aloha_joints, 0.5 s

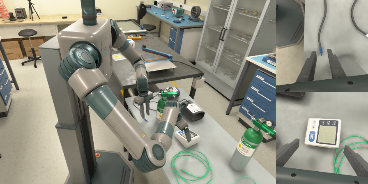R joints 48 27 -80 107 -146 73 -135, 567 -18 98, 35 24 -90, 57 -82 0, 128. L joints 26 42 -76 133 27 -92 33, 335 160 53, 14 -5 -99, 74 67 7, 32. Torso joints 888. Base. Camera 358 -835 918, -7 82 -56, 99 11 4
[0.459, 0.733, -1.331, 2.315, 0.476, -1.604, 0.578, 0.25, 0.844, 0.466, -1.391, 1.875, -2.542, 1.272, -2.365, 1.00, 0.888, 0.000, 0.000, 0.000]

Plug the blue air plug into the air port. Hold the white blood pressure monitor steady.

[0.481, 0.678, -1.324, 2.166, 0.618, -1.607, 0.522, 0.25, 0.812, 0.402, -1.420, 1.694, -2.571, 1.153, -2.407, 1.00, 0.888, 0.000, 0.000, 0.000]
